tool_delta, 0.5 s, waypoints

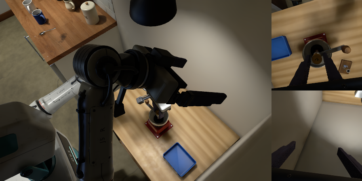R 107 392 258, 74 62 26, -46 18 87, 128. L 22 910 410, 0 100 0, -51 1 86, 38. Base. Camera 1092, -9 85 51, 99 10 0

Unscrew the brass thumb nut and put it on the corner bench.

R500500500 L500501500500500524462 B500500500
